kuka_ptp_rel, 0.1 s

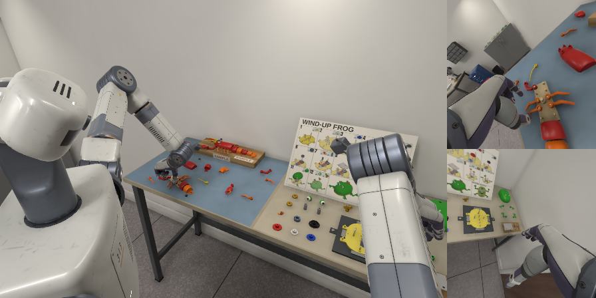R joints 94 32 -68 91 -118 93 -127, 633 -129 289, 0 0 -100, 100 0 0, 96, tips 15 -12 123, 21 106 124, 4 106 125, -13 107 122, -28 104 102. L joints -15 121 -32 122 75 -76 162, 246 583 39, -8 11 -99, 57 -81 -14, 28, tips 15 -17 125, 15 -77 126, 7 -44 74, -10 -40 66, -22 -39 59. Torso joints 602. Base. Camera 228 -386 685, 24 85 -48, 96 -29 -3

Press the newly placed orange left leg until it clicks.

R: PTP_REL {A1 0.01, A2 0.04, A3 0.02, A4 0.07, A5 0.01, A6 0.02, A7 0.02}
L: PTP_REL {A1 3.24, A2 0.89, A3 -3.22, A4 1.75, A5 -2.58, A6 4.34, A7 0.00}
L: GRIP(28.3)
